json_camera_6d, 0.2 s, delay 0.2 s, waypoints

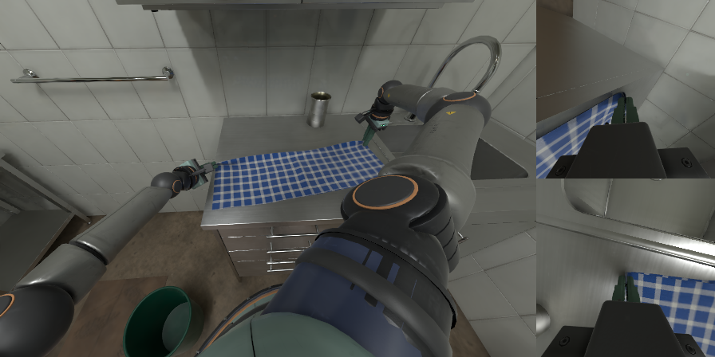R 413 -155 763, 10 53 84, 20 82 -54, 3. L -201 -48 656, 22 -29 93, -46 -87 -16, 2. Head -48 48. Camera 1396, 0 -67 -74
{"right": {"position": [0.413, -0.155, 0.763], "rotation": [0.974, -0.223, 0.031, 0.204, 0.816, -0.541], "gripper": 0.003}, "left": {"position": [-0.201, -0.048, 0.656], "rotation": [-0.860, 0.392, 0.326, -0.459, -0.874, -0.161], "gripper": 0.002}, "head": [-0.839, 0.839]}

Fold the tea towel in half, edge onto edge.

{"right": {"position": [0.413, -0.155, 0.763], "rotation": [0.975, -0.220, 0.026, 0.198, 0.814, -0.546], "gripper": 0.018}, "left": {"position": [-0.201, -0.048, 0.656], "rotation": [-0.860, 0.392, 0.325, -0.459, -0.874, -0.159], "gripper": 0.018}, "head": [-0.839, 0.839]}
